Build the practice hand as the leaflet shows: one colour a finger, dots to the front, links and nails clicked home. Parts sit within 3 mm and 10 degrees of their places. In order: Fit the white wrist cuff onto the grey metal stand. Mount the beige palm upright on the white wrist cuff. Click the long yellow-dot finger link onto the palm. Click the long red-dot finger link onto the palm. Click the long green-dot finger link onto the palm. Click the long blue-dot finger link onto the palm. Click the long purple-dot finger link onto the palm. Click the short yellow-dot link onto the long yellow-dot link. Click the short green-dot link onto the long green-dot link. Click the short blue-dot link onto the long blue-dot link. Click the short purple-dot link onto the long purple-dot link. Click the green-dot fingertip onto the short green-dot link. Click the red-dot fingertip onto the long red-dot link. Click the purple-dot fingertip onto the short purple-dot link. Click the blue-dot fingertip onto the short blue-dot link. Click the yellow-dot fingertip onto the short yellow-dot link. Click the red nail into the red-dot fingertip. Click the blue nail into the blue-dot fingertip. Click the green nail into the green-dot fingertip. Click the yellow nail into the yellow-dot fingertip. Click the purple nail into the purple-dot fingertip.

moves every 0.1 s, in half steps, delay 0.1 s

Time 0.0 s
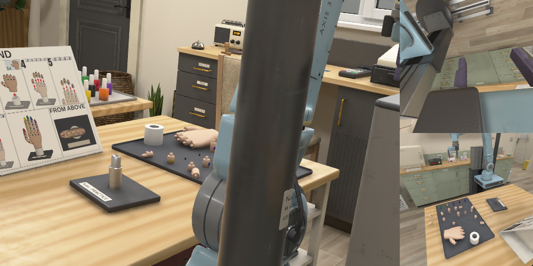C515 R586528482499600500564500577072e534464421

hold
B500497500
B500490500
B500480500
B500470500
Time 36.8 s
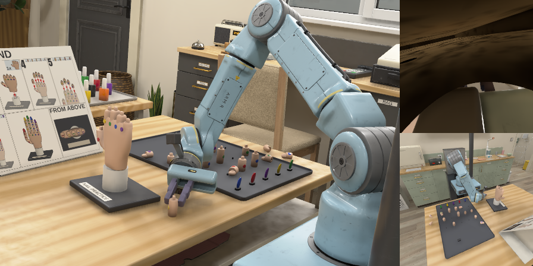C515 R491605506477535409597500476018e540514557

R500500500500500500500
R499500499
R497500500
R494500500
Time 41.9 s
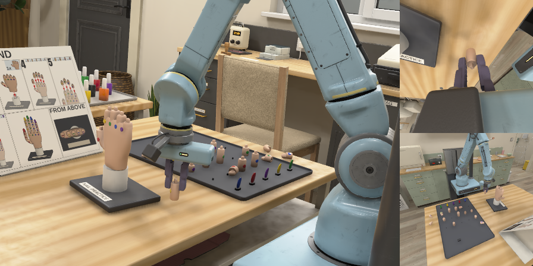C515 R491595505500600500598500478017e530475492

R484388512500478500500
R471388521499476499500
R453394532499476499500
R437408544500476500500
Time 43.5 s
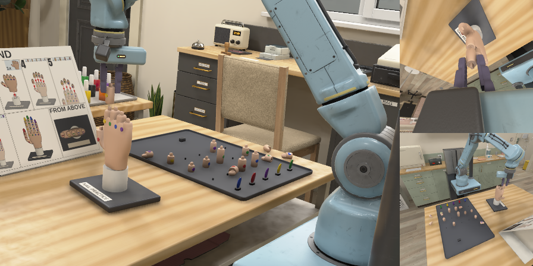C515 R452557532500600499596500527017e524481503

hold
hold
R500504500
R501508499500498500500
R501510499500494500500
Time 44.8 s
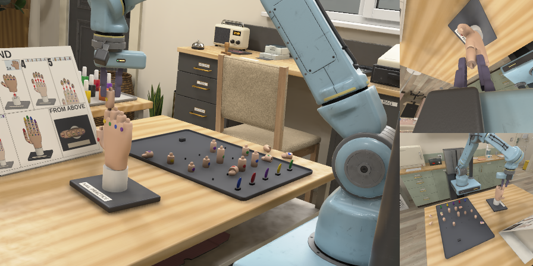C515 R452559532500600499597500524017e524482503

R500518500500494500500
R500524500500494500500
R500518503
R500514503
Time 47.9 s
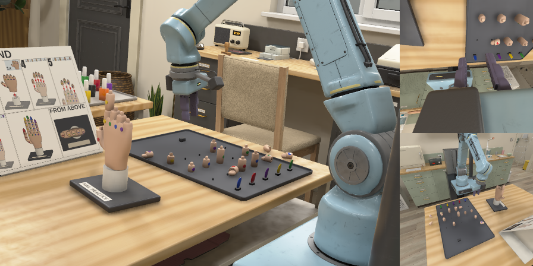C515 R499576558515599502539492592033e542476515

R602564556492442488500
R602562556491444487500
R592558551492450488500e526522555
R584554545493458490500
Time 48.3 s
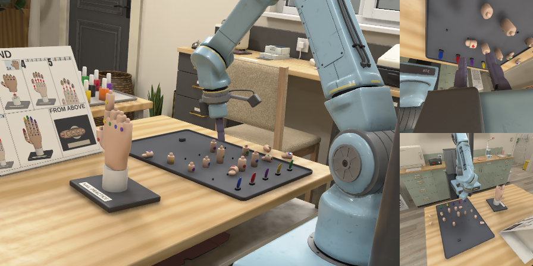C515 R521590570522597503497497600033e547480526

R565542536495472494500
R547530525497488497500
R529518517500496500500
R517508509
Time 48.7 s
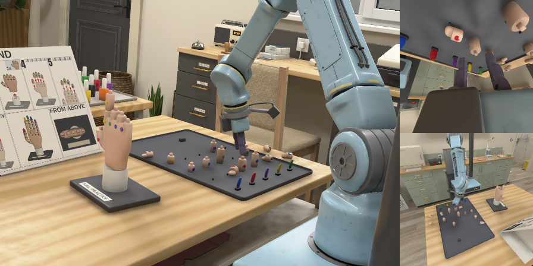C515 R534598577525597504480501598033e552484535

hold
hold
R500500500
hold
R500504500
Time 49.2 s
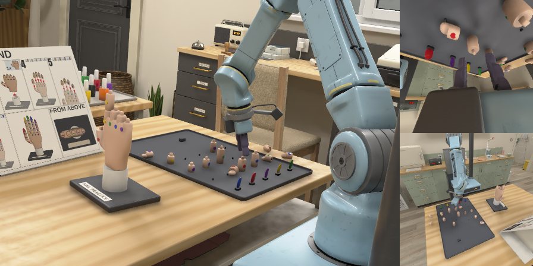C515 R535599578525597504479501598033e553485536

R499516501
R497530503500502500500
R498534504
R498528504500502500500
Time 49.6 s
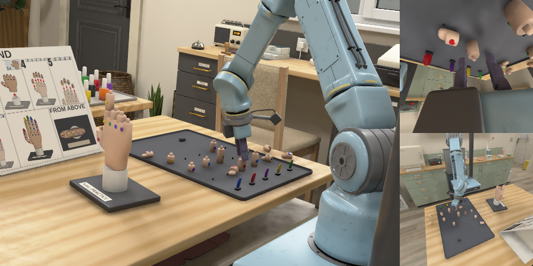C515 R535603578525597504480501598033e551487538

R498516504
R498504504
hold
hold
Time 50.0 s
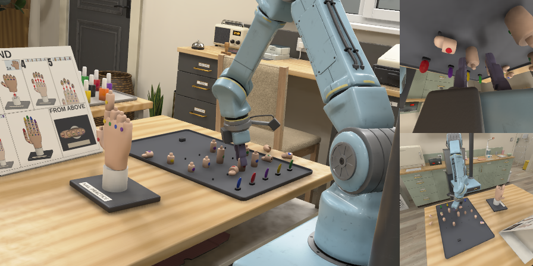C515 R534606579525597504481501598033e550489540

R500500500500500500468
hold
hold
hold
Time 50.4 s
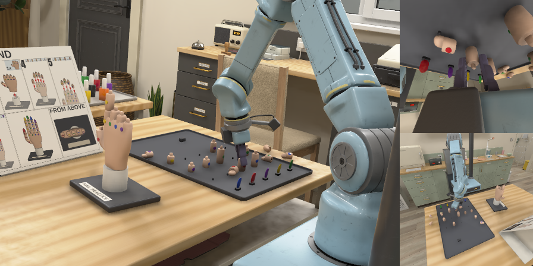C515 R534606579525597504481501598021e550489540

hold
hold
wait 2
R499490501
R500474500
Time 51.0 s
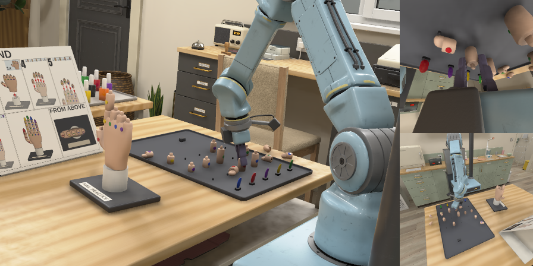C515 R534606579525597504481501598020e550489540

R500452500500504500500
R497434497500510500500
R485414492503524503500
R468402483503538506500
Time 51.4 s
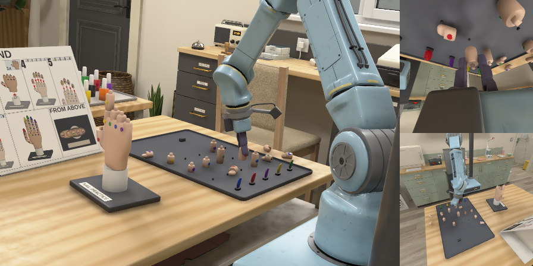C515 R534596579525597503484501599020e553484535

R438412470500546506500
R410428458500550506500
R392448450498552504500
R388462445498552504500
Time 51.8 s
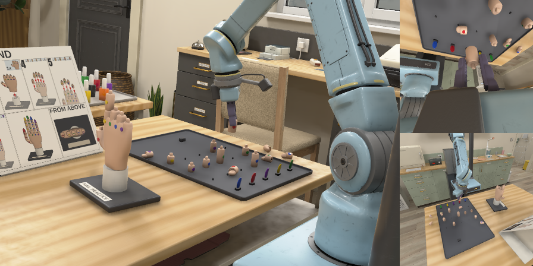C515 R521577573521598497517499599022e552477524

R384476446500552503500
R384486446499550501500
R381492443497552503500
R382494445496552501500
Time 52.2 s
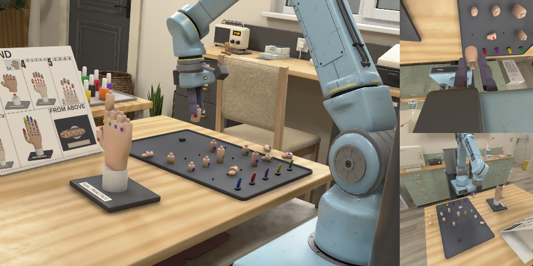C515 R497571561517598489553500585020e542479521

R384490444496552498500
R382486445496552498500
R382476445496552498500
R388470448494550497500
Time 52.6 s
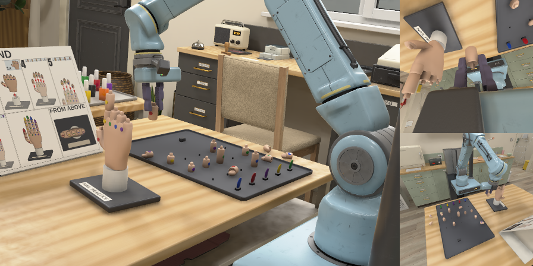C515 R471569549512598481582501557020e528485518

R399476451494540497500
R413492458496530498500
R447518475499518499500
R482538492
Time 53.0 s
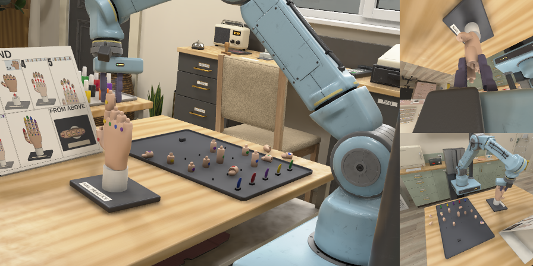C515 R449564538508596475595500530020e515493515

R499534501499502501500
R501522501
hold
hold
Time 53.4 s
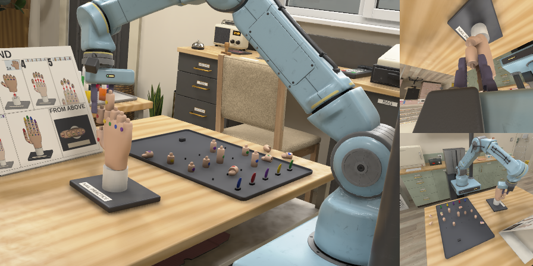C515 R447571537507596474596500526020e513496515

R500500500
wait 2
R500504500
R500508500
R501510501500498500500
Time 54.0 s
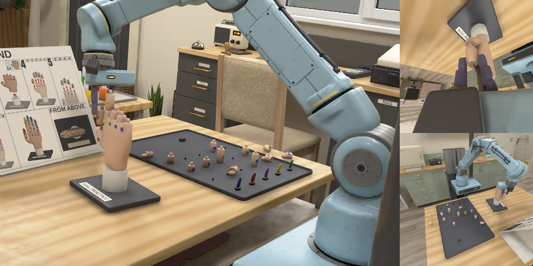C515 R447571537507596474596500527020e513496515

R503510500500494500500
R501506501500494500500
R499504501
R497504503500508500500
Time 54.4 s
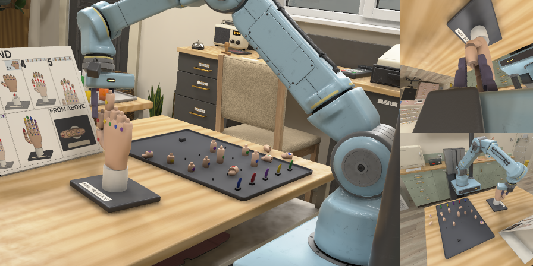C515 R447573537507596474596501530020e512496516

R499506501501516499500
R497506500500512500500
R499508499
R500512500501496501500
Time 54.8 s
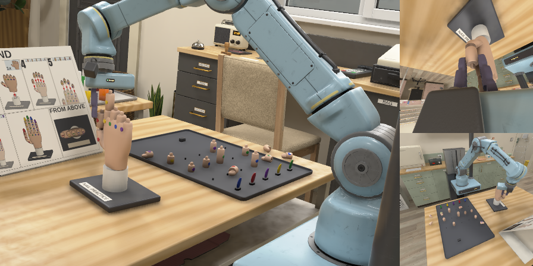C515 R447573537506596474597500522020e512496516

R500516500501492501500
R501512501
R500516500
hold
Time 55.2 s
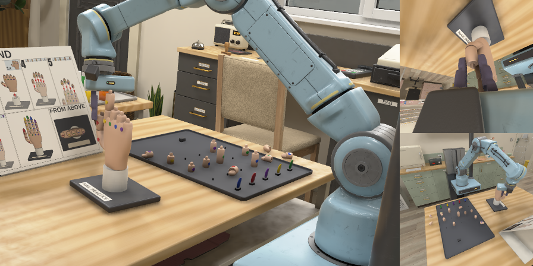C515 R447574537506596474597501526020e512497516

hold
R500508503
R501502501500500500510
R501500501500500500508
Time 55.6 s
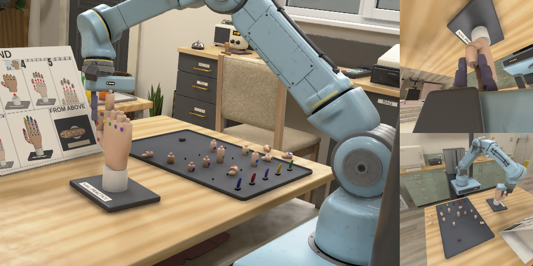C515 R447574537506596474597500525020e512497516

R501500501
hold
hold
R497500500
R494500500
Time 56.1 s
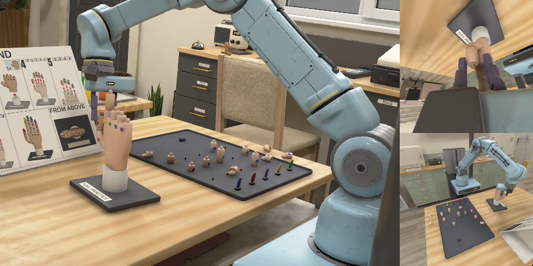C515 R447574537506596474597500525028e512497516

hold
hold
hold
R500484500
R501470501500498500500
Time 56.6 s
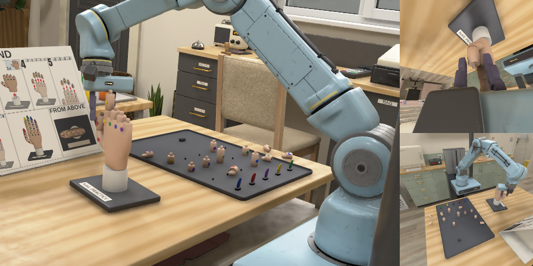C515 R446574537506596474597500525028e512497516

R511458506501494501500
R525458518500486503500
R551482535502468509500e544474522
R571512552502450514500e557472532
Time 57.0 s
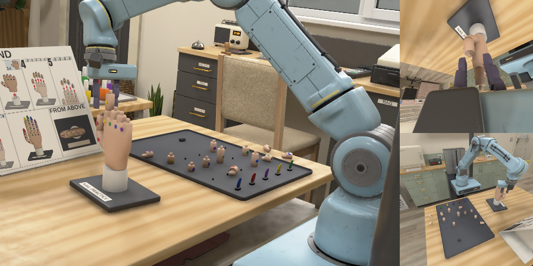C515 R448567538507597475595501531028e515494515

R582528558504440516500
R581532556505438514500
R581534556505436514500
R581534556506436513500
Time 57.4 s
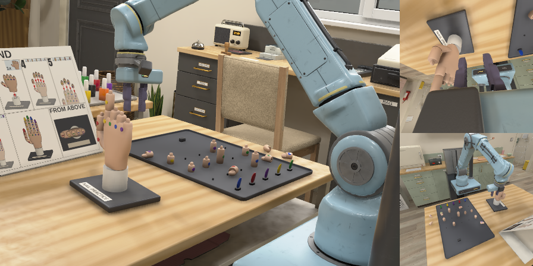C515 R465571550505598480574510567028e527488522

R581534556506436513500
R580536555505436512500
R579536558507436510500
R579536558508434509500
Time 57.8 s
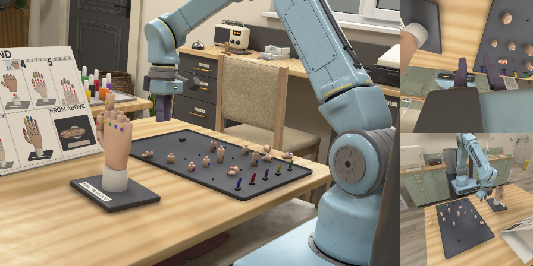C515 R482579562503599486533512594028e538486529

R580536555507436507500
R580536555507436507500
R581536556508436506500
R580536555508436506500
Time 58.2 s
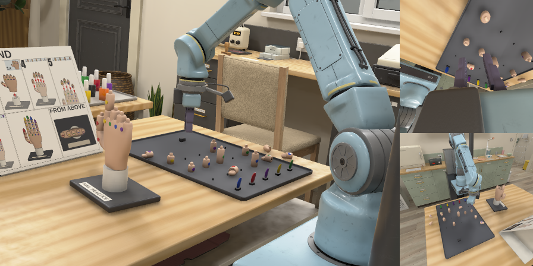C515 R499587575502600492484508598028e549487537

R573534550507442505500
R567530547506452503500
R553524538504470502500
R543520529503484500500
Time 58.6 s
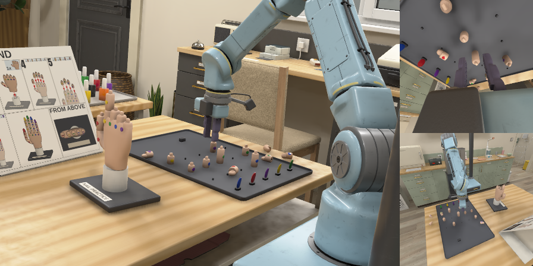C515 R515594586500600498444502583028e560489544

R527514518
R515506511500498500500
R505502506
hold
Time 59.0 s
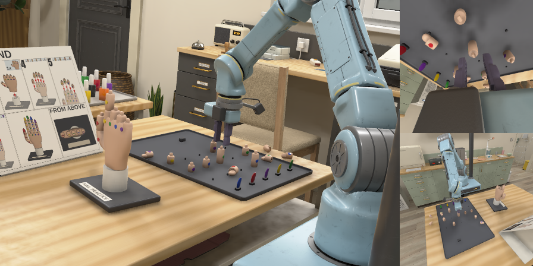C515 R522597591500600499438501579028e564491547

hold
R500516500
R499532501
R497536503
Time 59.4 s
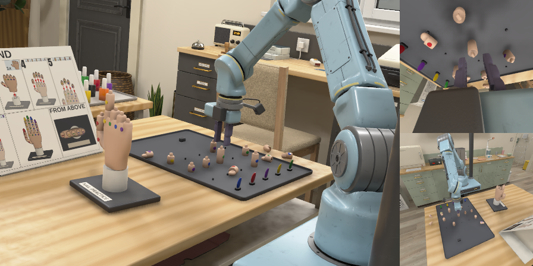C515 R522598591500600499438500579028e564492547

R496526504
R497516503
R498506504
hold
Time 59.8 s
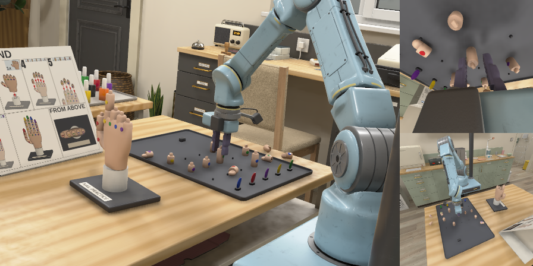C515 R521604592500600499438501579028e562495550

hold
R500500500500500500472
hold
hold
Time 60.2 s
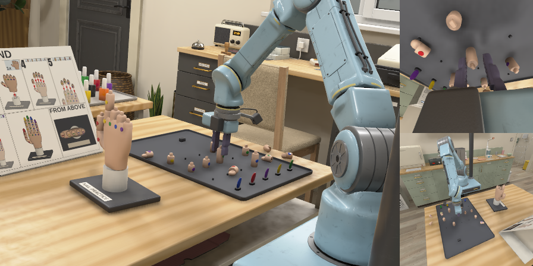C515 R521604592500600499438501579028e562496550

hold
hold
hold
hold
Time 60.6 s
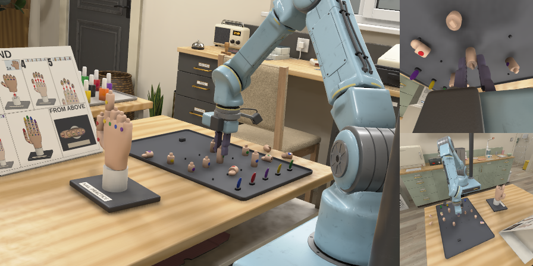C515 R521604592500600499438501579018e562496550

hold
R500488500
R499474499500502500500
R492458491500506500500
R480446481500514500500
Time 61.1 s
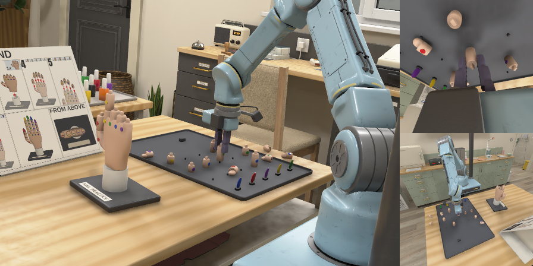C515 R521602592500600499439501579018e562494549

R458438460500532500500
R439438442500550500500
R430440432500562500500
R427440429500566500500
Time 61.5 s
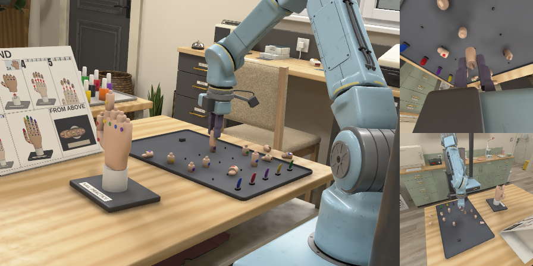C515 R513589584499600499458500591018e558486539

R426440427499566499500
R426442427499566499500
R427444429500566500500e469478445
R426444427500568500500e471482445
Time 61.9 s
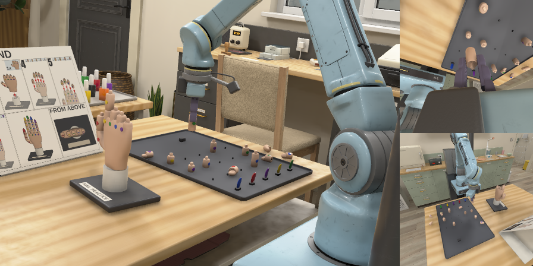C515 R497576568500600499506501600018e549479525

R424444426500568500500e469486448
R424446426500566500500
R424446426500568500500
R423446427500568500500
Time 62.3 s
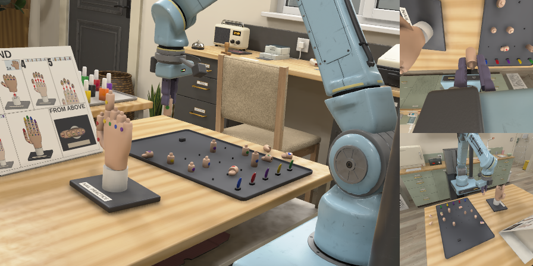C515 R481564552500600500554500584018e543475513

R421446425500566500500
R426452427500564500500
R428460430500554500500
R436472439500540500500
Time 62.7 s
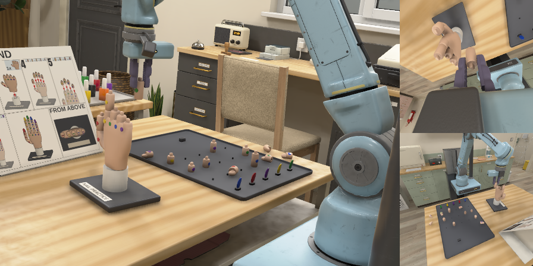C515 R465553536500600500588500548018e535475504

R462504464500524500500
R485532487499510501500
R499534499
R500520500500500500500
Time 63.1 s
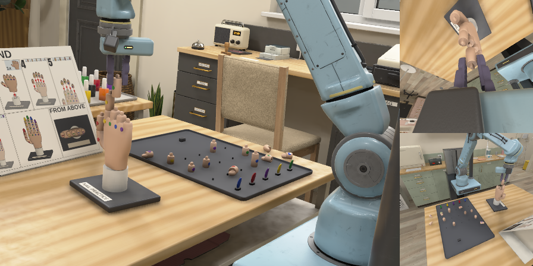C515 R456553527501600500596499529018e529477501

hold
hold
hold
R501504499
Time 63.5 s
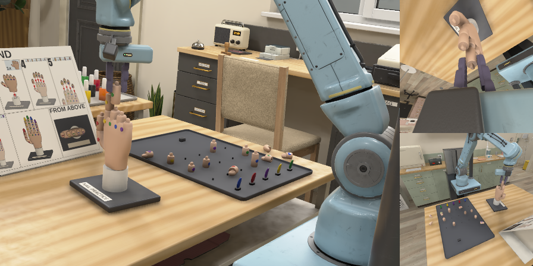C515 R456555527501600500596499529018e528478501

R503508500500498500500
R503510500500494500500
R503510500500492500500
R500508500
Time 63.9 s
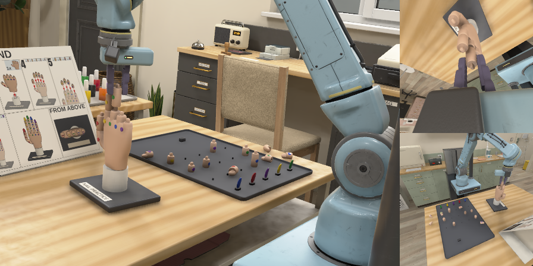C515 R456557527501600500595500532018e529478501

R499504501500500500500
R497504503500508500500
R497504500500516500500
R499506499
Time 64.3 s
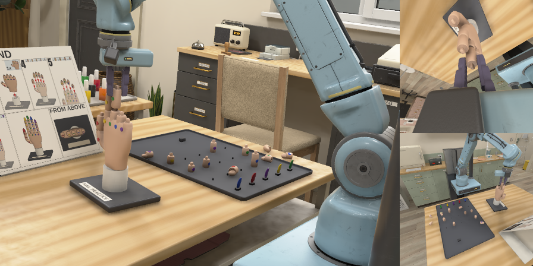C515 R456557527501600500596499529018e528478501

R499508499
R500508500500496500500
R500508500500492500500
R500512500
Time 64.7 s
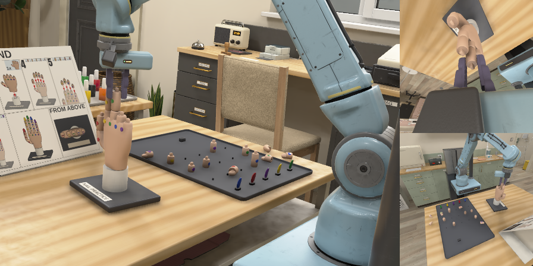C515 R456559527501600500596499528018e528478501

R500514500
R500516500
hold
hold
R500506500
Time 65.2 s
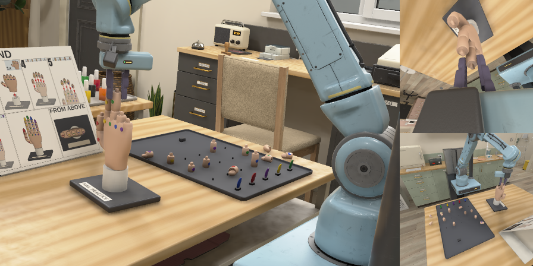C515 R456559527501600500596499529018e528478501

R500500500500500500510
R500500500500500500507
hold
hold
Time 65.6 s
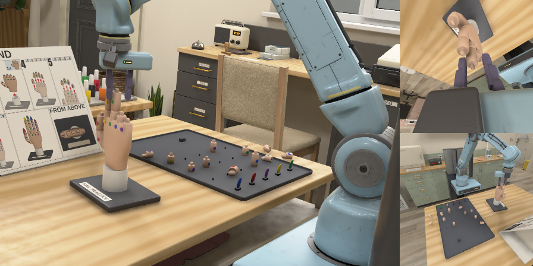C515 R456559527501600500596499529025e528479501

hold
R497500500
R496500498
R496500498
hold
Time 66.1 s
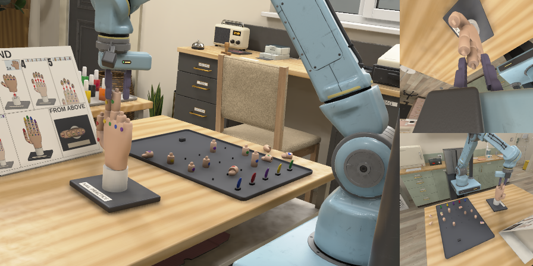C515 R455559527501600500596499529025e527479501

hold
R500484500
R501466501
R506446503500498500500
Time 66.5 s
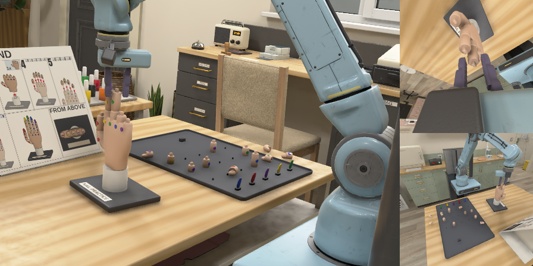C515 R455557527501600500596499529025e527479501

R515440511500494500500
R547476533500482500500
R581520556500468500500
R599548570499458499500
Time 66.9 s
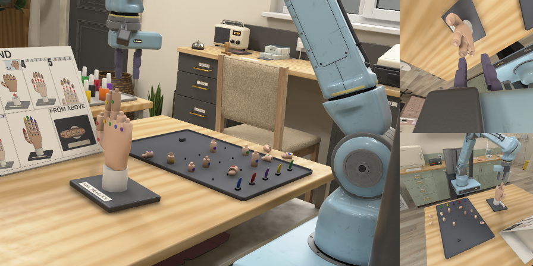C515 R462549532501600500592499538025e533475501

R599554570500452500504
R597556568500448500500
R597558568500448500500
R596558567500450500500
